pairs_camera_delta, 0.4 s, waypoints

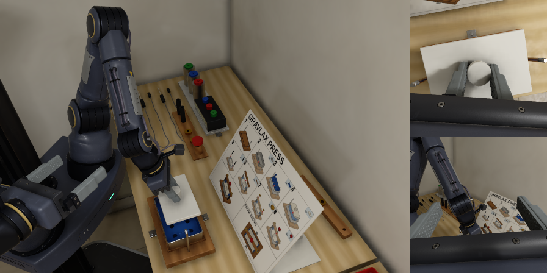R -240 60 693, 49 -55 68, 85 14 -50, 110. L -86 164 1074, 41 66 63, 7 66 -75, 31. Base. Camera 993, -5 -74 -67

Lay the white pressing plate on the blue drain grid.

R: position x=+0 y=+0 z=+0 rotation rx=+0.0 ry=+0.0 rz=-0.1 | L: position x=-3 y=+24 z=+16 rotation rx=-0.1 ry=+0.0 rz=+0.1 grip=-31 | base forward=+0 left=+0 turn_left=+0.0
